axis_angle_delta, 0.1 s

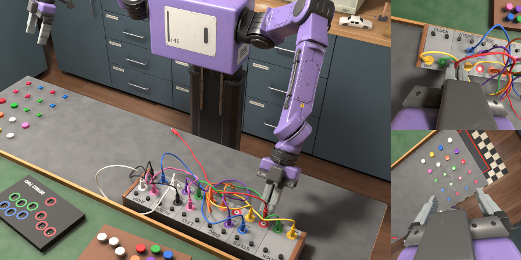R 355 -473 241, 39 -19 -90, -43 -90 0, 94. L 601 482 89, 58 -2 -82, -4 -100 0, 10. Base. Camera 1394 691 972, -70 -37 -62, -46 89 0

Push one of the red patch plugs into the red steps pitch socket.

left position: -0.3 0.3 0.7; rotation: -0.62 0.78 0.07 0.4; gripper: 0.0
base: 0.0 0.0 0.0
